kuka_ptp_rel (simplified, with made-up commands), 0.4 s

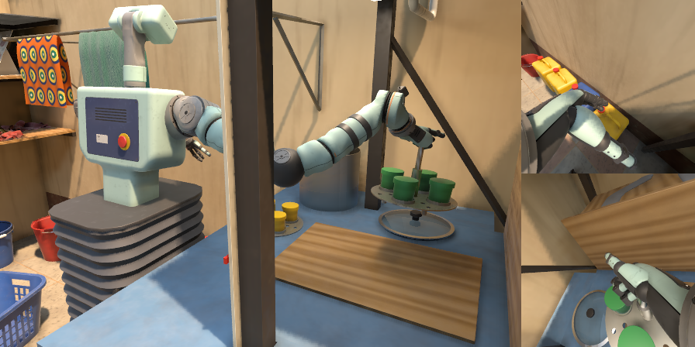R joints -16 66 59 81 90 -81 108, 341 -759 1075, 84 22 -49, 0 -91 -41, 0, tips 55 80 67, 19 39 49, 4 38 47. L joints 25 11 -30 132 49 -143 172, 435 80 929, 44 -57 -70, -47 -81 36, 81, tips 13 10 103, 18 -89 104, 3 -90 105. Torso joints 246. Base. Camera -728 -906 1298, 82 50 -29, 52 -86 -2

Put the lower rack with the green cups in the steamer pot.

R: PTP_REL {A1 -0.23, A2 3.36, A3 -0.93, A4 4.15, A5 8.77, A6 -2.92, A7 -0.82}
L: PTP_REL {A1 -0.03, A2 0.21, A3 -0.16, A4 -0.12, A5 -0.13, A6 0.35, A7 0.00}
SET_torso({t1 0.8})
